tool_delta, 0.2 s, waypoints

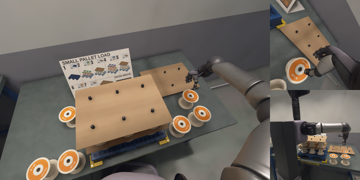R 329 578 442, 7 96 -27, -25 28 93, 51, tips 13 8 104, 18 71 105, 4 72 106, -11 72 102. Base. Camera 756, 0 82 57, 100 0 0

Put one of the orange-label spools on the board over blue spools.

R488510537499498498501t500500500i500500500m500500500r500501500 B500500500
